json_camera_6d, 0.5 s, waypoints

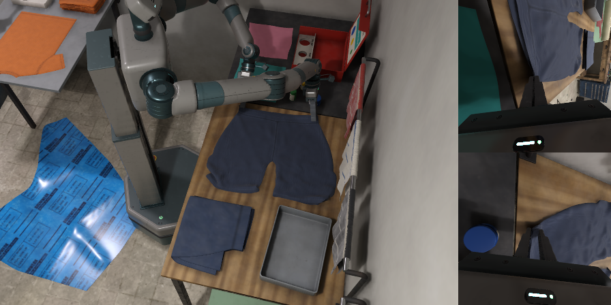R 406 -169 2013, 15 82 56, -30 57 -76, 20. L 67 -231 2058, -13 97 22, -17 20 -97, 2. Base. Camera 2436, -2 -54 -84
{"right": {"position": [0.406, -0.169, 2.013], "rotation": [0.943, 0.048, -0.329, -0.295, 0.575, -0.763], "gripper": 0.020}, "left": {"position": [0.067, -0.231, 2.058], "rotation": [0.976, 0.168, -0.138, -0.171, 0.198, -0.965], "gripper": 0.002}, "base": [0.000, 0.000, 0.000]}

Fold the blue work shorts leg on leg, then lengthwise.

{"right": {"position": [0.401, -0.220, 1.976], "rotation": [0.946, 0.045, -0.321, -0.267, 0.671, -0.692], "gripper": 0.020}, "left": {"position": [0.067, -0.231, 2.059], "rotation": [0.976, 0.169, -0.138, -0.171, 0.196, -0.966], "gripper": 0.000}, "base": [0.000, 0.000, 0.000]}
